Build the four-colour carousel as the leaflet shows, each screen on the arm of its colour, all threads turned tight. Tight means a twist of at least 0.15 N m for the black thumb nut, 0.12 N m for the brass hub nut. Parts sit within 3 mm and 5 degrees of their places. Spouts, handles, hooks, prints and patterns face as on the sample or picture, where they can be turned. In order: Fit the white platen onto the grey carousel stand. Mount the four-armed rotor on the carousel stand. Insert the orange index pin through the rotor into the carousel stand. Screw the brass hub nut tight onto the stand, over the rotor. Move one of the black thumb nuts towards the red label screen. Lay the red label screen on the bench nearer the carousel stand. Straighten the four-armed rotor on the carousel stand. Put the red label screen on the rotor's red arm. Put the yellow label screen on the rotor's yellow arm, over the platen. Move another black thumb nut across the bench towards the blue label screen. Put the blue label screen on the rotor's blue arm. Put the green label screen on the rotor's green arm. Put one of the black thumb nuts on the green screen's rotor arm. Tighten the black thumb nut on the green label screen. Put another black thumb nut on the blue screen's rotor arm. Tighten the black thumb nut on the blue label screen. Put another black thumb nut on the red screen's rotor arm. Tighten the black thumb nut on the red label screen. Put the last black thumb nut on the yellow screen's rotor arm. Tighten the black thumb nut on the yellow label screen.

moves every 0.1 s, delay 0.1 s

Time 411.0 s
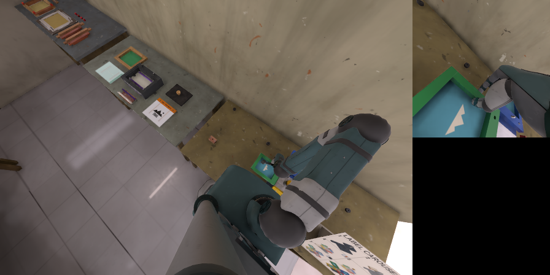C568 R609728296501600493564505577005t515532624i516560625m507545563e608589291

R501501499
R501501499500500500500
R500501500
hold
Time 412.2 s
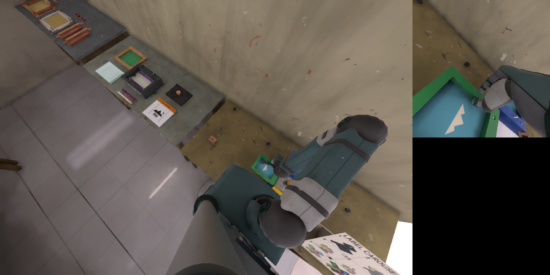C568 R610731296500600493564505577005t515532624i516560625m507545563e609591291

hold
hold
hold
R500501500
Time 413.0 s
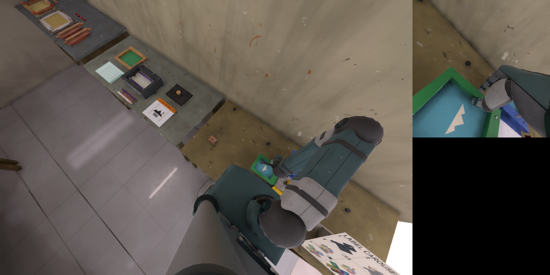C568 R609733296500600493564505577006t515532624i515561625m507545563e609593291

Rt500495500i500504500
Rt500493500i500507500m500498503
Rt500495500i500505500m500499507
Rm500501507
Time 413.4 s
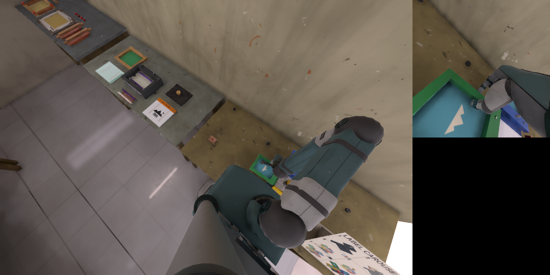C568 R610733296500600493564505576013t515527624i515565625m507544563e609593291

Rm500500506
Rm500500505
hold
hold
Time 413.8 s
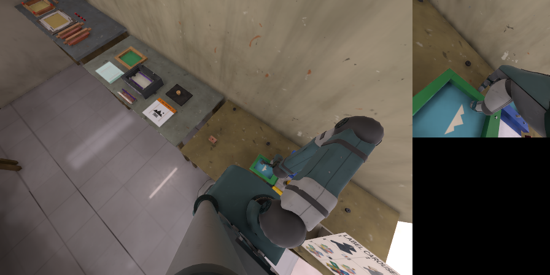C568 R610733296500600493564505576017t515524624i515569625m507544572e609593291

R500490500
R502480503t500494500i500506500
R506476515501499500500t500492500i500508500
R511477528501498500500t500493500
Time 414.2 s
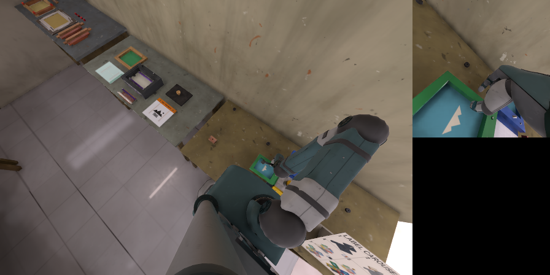C568 R610728297500600493564505577018t515523624i516570625m507544574e608588291

R515481538501497500500
R516486544502497500500
R515494548503498500500
R514505547503498500500
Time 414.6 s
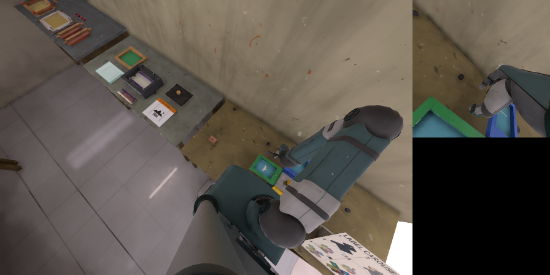C568 R616720312501600495561503579028t515517624i515577625m507544574e603578291

R510521541502498500500
R507535533501498500500
R505543526501498500500
R504546520
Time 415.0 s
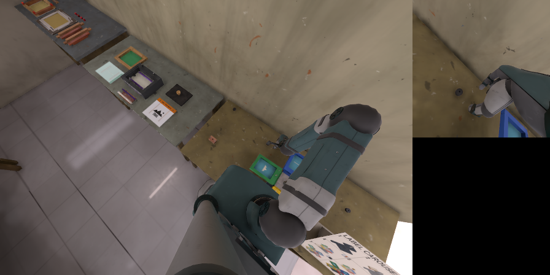C568 R620728329500600498559502581028t515517624i515577625m507544574e601587297

R502543515501499500500
R501536512
R501526509
R501517505501500500500
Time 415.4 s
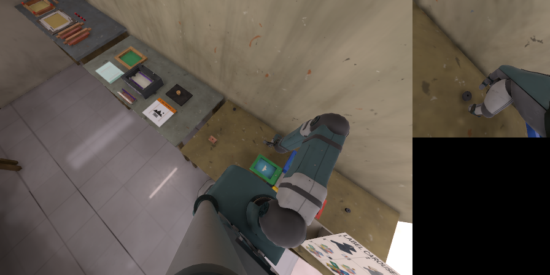C568 R622746337500600499557501582029t515517624i515577625m507544574e601606301

R500509502
hold
hold
hold
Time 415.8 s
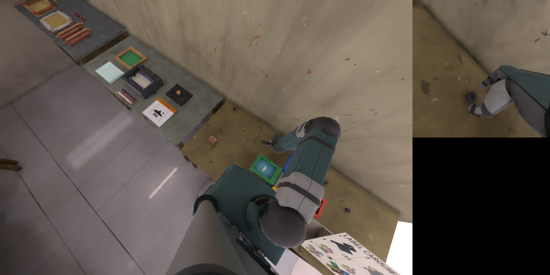C568 R622751338500600499557501582029t515517624i515577625m507544574e601611301

R503506503501500499500t500504500i500498500
R505512506t500509499i500493499m500500499
R504514504t500504500i500497500m500500501
R501513502t501508499i501492499m500500499
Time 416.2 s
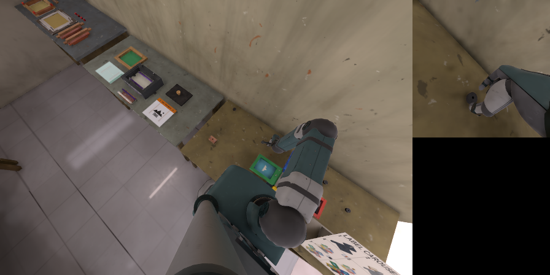C568 R623754340500600500557500582021t515522624i515573625m507544573e601614301

R500512500t500498500i500501500m499500501
R500511500
R501506500m500500501
R500502500
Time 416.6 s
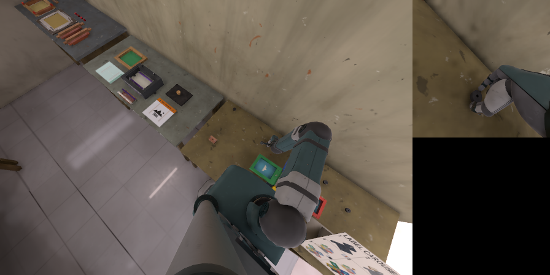C568 R623759340500600500557500582021t515522624i516572625m506544574e600619301

R500500500
Rt500504500i499497500
hold
hold
Rt500503500i500496500
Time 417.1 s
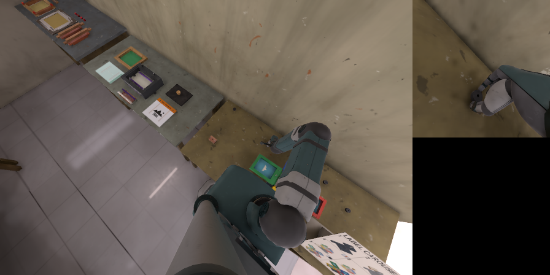C568 R623759340500600500557500582018t515524624i515571625m507544574e600620301

Rt500503500
Ri500496500
Rt500503500i500496500
Rt500503500
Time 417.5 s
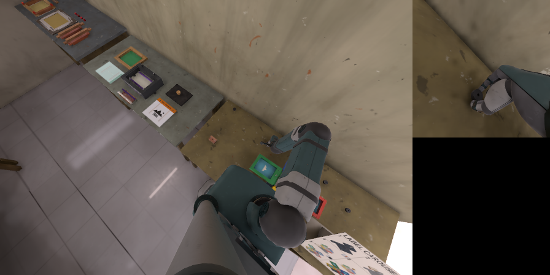C568 R623759340500600500557500582014t515527624i515567625m507544574e600620301

Rt500502500i501498500
Rt500508498i501493498m500500498
Rt501513496i502487496m500500497
Rt501514496i502486496m500500497
